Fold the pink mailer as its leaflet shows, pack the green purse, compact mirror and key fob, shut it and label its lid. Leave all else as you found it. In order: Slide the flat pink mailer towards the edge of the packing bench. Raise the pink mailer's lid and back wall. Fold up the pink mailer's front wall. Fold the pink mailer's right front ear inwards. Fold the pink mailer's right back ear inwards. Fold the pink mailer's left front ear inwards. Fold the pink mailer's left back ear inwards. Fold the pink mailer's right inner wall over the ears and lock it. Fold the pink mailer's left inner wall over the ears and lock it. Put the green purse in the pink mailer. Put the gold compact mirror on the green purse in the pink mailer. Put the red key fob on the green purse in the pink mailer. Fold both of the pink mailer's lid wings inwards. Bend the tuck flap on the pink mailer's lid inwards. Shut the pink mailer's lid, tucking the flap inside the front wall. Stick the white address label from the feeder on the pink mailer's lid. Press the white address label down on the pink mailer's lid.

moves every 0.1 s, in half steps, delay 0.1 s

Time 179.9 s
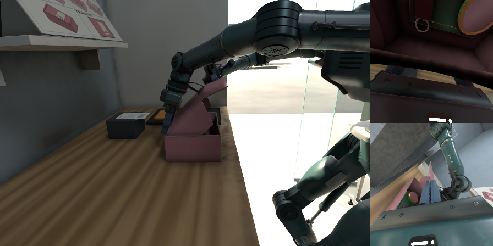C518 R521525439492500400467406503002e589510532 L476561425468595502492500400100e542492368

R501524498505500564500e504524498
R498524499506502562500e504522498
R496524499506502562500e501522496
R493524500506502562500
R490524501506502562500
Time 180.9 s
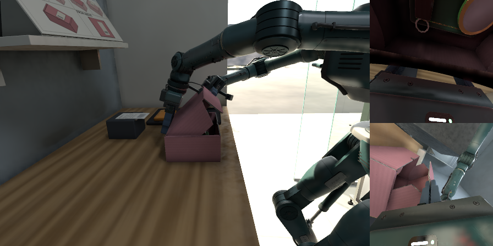C518 R518537439492500400571430495002e589523528 L476560425468595502492500400100e542492367

R488510499504502537500
hold
hold
R500500500499500497500e499492502
R506494499498500477500
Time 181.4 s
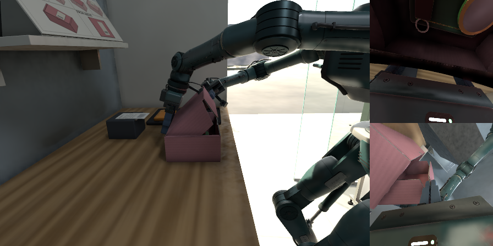C518 R516538439492500400584447493002e588527526 L476560425468595502492500400100e542492367

R511488498497502457500
R516484498495502446500
R516484498495500446510
R513482499495500446500
R513482499495500446522
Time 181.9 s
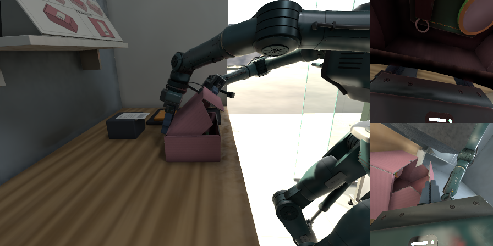C518 R520534439492500400552415496012e590521529 L476560425468595502492500400100e542492367

R513480499495500443500
R512482501495500446500
R508486517497500464500e508476513
R507492533500500483500e514480514
R505496542498500492500e517486514
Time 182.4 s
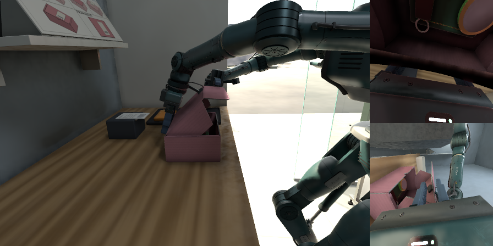C518 R522531441492500400517402498024e591516532 L476560425468595502492500400100e542492367

R505496539500500493476e518490512
R500484524513500492500
R497470508526502491500
R497464501531502490500
R496466502529504488500
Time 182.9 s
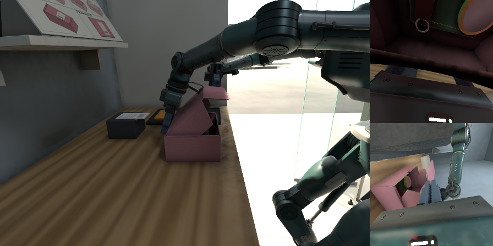C518 R523526448491512401509401487000e595510535 L476560425468595502492500400100e542492367

R497478501520502492500
hold
hold
hold
R496504463
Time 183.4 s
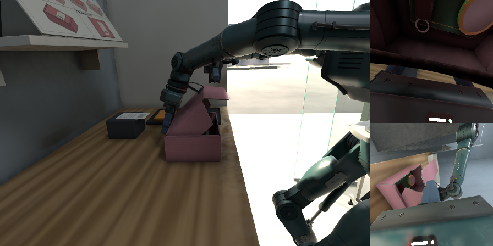C518 R522522448491524403505403475000e594502536 L476560425468595502492500400100e542492367

R493506428499500502500
R492508408
R492510415501502506500
R497520447502502518500e478504485
R498526482503500536500e499516497 Le502494501
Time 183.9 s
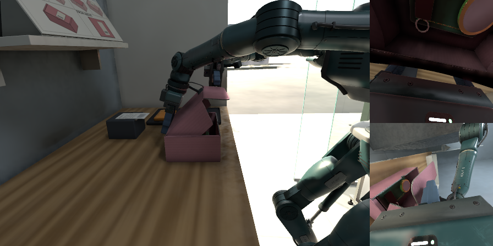C518 R521525429490524403508403475000e586504530 L476560425468595502492500400100e542492367

R499528502504500544500
R498526503503500545500
R499526502504500544500
R497522501504500544500
R494520501504500544500
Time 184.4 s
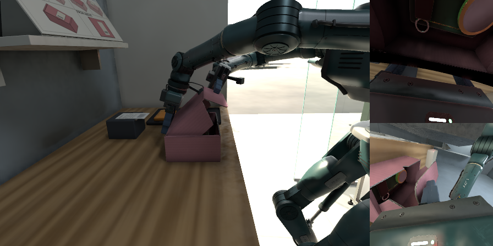C518 R521531429481521404544415472000e587510531 L476561425468595502492500400100e542491368

R494520501504500544500
R494520501504500544500
R494520501504500544500
R492522502504502544500
R492522502504502544500
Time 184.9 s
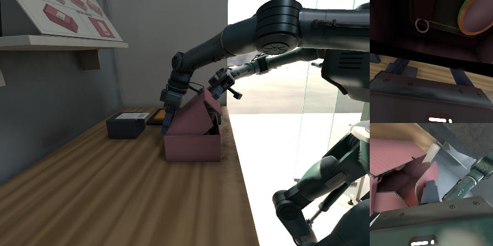C518 R519537429473514405577443470000e592522530 L476561425468595502492500400100e542491368

R490520501504500544500
R489520502506500545500
R490520501506500545500
R490520501504500544500 L500500500501500503500
R493520500502500537500 L497498501501500513500
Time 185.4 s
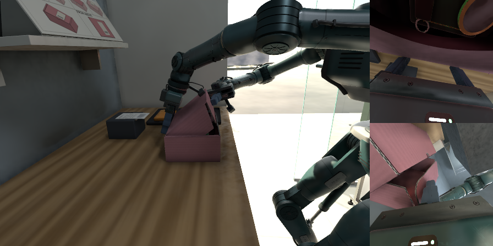C518 R518541429469506405592476468000e594532528 L476560425467594502492500400100e542491368

R496522499502502530500 L497498501502500523500
R500526500504502527500 L497496501501500527500
R503530499503500524500 L497496501503502528500
R506536499501500520500 L497496501503502528500
R508538498501500513500 L498498499502500526500
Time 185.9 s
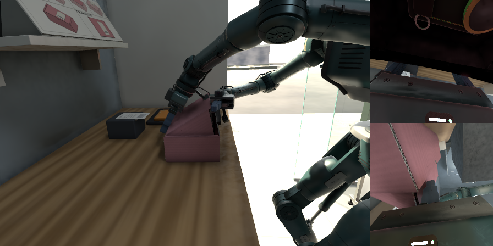C518 R518548429468499405595504468000e599544522 L475559425445584504492500400100e542484363

R506526499503500507500 L501500498502500516500
hold
hold
hold
R513496509
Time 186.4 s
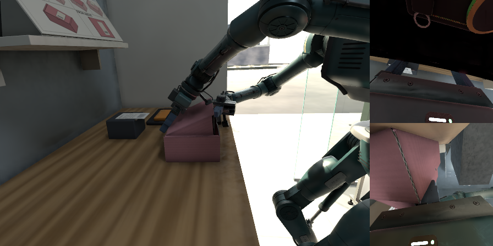C518 R519551429468498405595507468000e600546521 L475558425439579505492500400100e542483363

R524494521501502498510e524484526 L501502498499500502500
R523492552506504499500e533470541 L498500499499500512500e499502494
R514492579512506501520e538458547 L497498498502500523500e498510489
R509492590515506503500e543452548 L495498497503500528500e496518485
R505492590518508505508 L494500498503500531500e493524488
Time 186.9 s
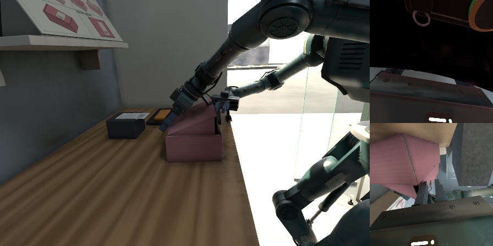C518 R524550441465504406593510466021e607540529 L475557425432573505492500400100e542483362

R495492579524510504500 L494498498502500533500
R485492565530512506500 L497498498502500533500
R470492548539516507500 L497496498502500533500
R461494536545518508500 L498496499503500531500
R456490533548520508500 L498498499504500527500
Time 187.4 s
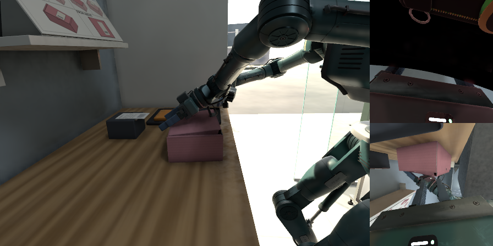C518 R520548458454526415588526460026e613526538 L474556425414551506493500400100e541487361

R457490536548520508500 L500498500502500523500
R455488538548520511500
R455490538548520511500
R455490538548522508500
R457488539548522508500
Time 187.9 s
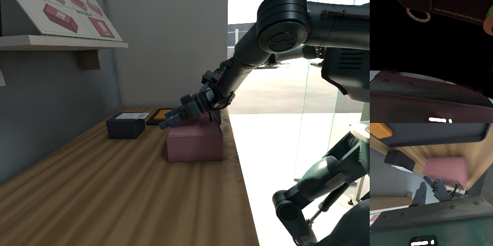C518 R507545468436555447576553463026e605510540 L474555425409541507493500400100e541489361

R456486540549522509500
R456484540548520511500 L501502496499502502465
R456482540548520511500 L501478474494508498500
R460482538545520508500 L502454446487518491460
R476488522530514506500 L506450420478532483467
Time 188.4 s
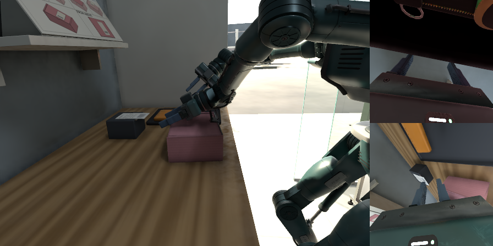C518 R497541478425563482566571475026e597508537 L474552421410543509489497401082e541487359

R488496504512506503500 L511470404469544474465e529444368
R480504484506504502500 L516482397465548469500e539460363
R463508465509504501500 L516484400465550469480e549444398
R459508460509502501500 L517490425472544474500e544432452
R465506467506502502500 L515492452476536479500e532442488
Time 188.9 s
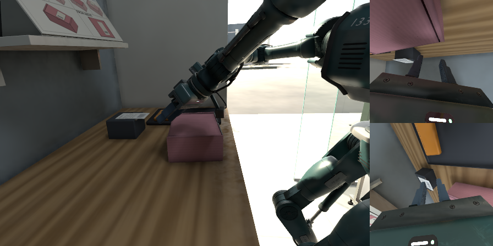C518 R490541474422563495563576481026e588508531 L478545396431567526449479417040e550472329

R468506472506504502500 L513494466476532482500e520468492
R468506469506504502500 L511496469476532482500e511500476
R467504466506502502500e461496464 L515498471476536479500e501530462
R466504468508502503500 L518500473475538476500e497546462
R460506463509504501500 L521498468469542474500e493550471
